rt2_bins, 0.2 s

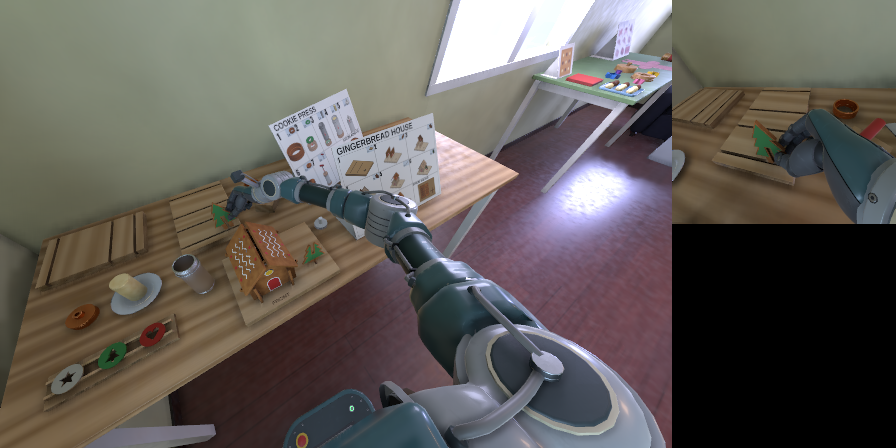R 717 48 78, -7 70 -71, 100 9 -1, 1, tips 15 39 124, 20 55 125, 3 55 124, -10 40 66, -21 39 59. Base. Head -26 49. Camera 126 -37 599, 59 -29 -75, -44 -90 0

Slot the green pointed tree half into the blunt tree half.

0 131 107 157 128 128 107 255 128 128 128 128 128 128 128 128 128 128 128 128 128 128 128 128 128 128 128 128
